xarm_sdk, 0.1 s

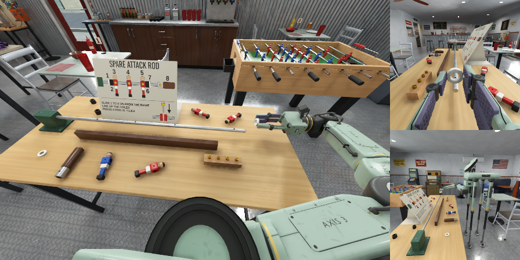R 646 -222 121, 0 100 -7, 100 0 0, 31. Base. Camera 235 8 494, 67 7 -74, 10 -99 0
arm.set_servo_cartesian([646.1, -222.5, 121.1, -178.2, -86.1, 88.1])
arm.set_gripper_position(217)
base.move(0.0, 0.0, 0.0)

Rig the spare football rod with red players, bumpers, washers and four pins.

arm.set_servo_cartesian([646.8, -219.4, 107.1, -177.9, -86.1, 87.8])
arm.set_gripper_position(176)
base.move(-0.1, 0.2, 0.0)
